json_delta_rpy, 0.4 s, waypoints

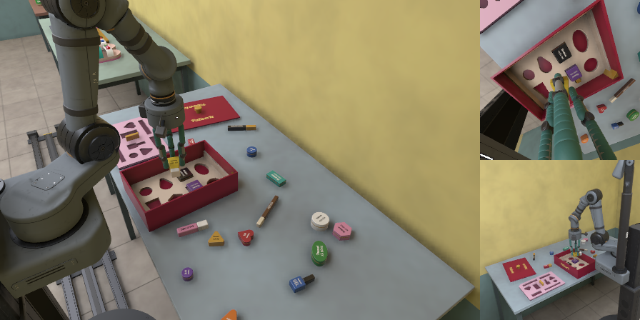R 392 148 130, 0 -1 -100, 98 22 0, 39. Base. Camera 152 -615 755, 41 66 -63, 85 -53 0

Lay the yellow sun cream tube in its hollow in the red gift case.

{"arm": {"position": {"x": -65.4, "y": -19.7, "z": -28.7}, "rotation": {"roll": 0.1, "pitch": 0.5, "yaw": 15.8}, "grip": 0.26}}
